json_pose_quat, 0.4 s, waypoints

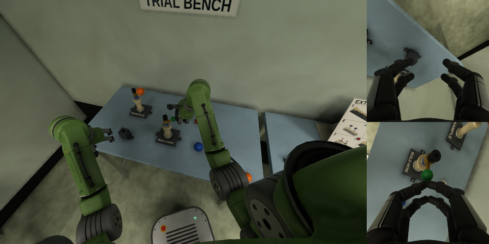R 548 -121 1035, 38 19 -91, 92 -12 36, 0, tips 18 -7 144, 18 5 144, -18 6 144, -18 -6 144. L 533 276 1000, 42 7 -91, -17 99 -1, 59, tips 18 38 147, 18 -37 147, -18 -38 147, -18 38 146. Base. Head -15 52. Camera 105 -18 1573, 60 -16 -79, -26 -97 0
{"right": {"position": [0.548, -0.121, 1.035], "rotation": [0.060, 0.719, 0.660, 0.208], "gripper": 0.000, "thumb": [0.018, -0.007, 0.144], "index": [0.018, 0.005, 0.144], "middle": [-0.018, 0.006, 0.144], "ring": [-0.018, -0.006, 0.144]}, "left": {"position": [0.533, 0.276, 1.000], "rotation": [0.217, -0.084, 0.972, 0.016], "gripper": 0.059, "thumb": [0.018, 0.038, 0.147], "index": [0.018, -0.037, 0.147], "middle": [-0.018, -0.038, 0.147], "ring": [-0.018, 0.038, 0.146]}, "base": [0.000, 0.000, 0.000], "head": [-0.262, 0.905]}

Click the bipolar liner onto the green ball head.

{"right": {"position": [0.549, -0.122, 1.034], "rotation": [0.059, 0.720, 0.660, 0.207], "gripper": 0.004, "thumb": [0.018, -0.010, 0.146], "index": [0.018, 0.011, 0.147], "middle": [-0.018, 0.010, 0.146], "ring": [-0.018, -0.011, 0.146]}, "left": {"position": [0.534, 0.275, 1.000], "rotation": [0.216, -0.084, 0.973, 0.017], "thumb": [0.018, 0.037, 0.147], "index": [0.018, -0.038, 0.147], "ring": [-0.018, 0.037, 0.147]}, "base": [0.000, 0.000, -0.001], "head": [-0.260, 0.904]}
